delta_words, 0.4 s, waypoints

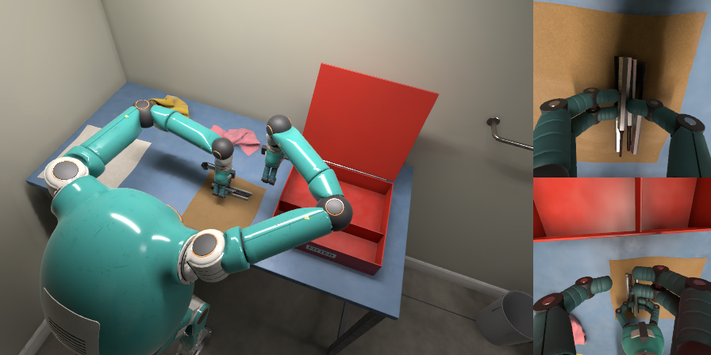R 87 904 698, 1 100 1, -34 1 -94, 23, tips 0 -20 130, 12 19 131, -12 19 131. L -84 1041 723, 0 100 -1, 34 1 94, 8, tips 0 14 129, 12 -11 130, -12 -11 130. Base. Camera 1053, 6 79 61, 100 -7 0

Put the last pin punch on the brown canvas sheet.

R left 1 away 1 tipaway 0 close 1t500499500i500499500m500500500 L right 0 close 3t500499500i500501500m500501500 B500500500
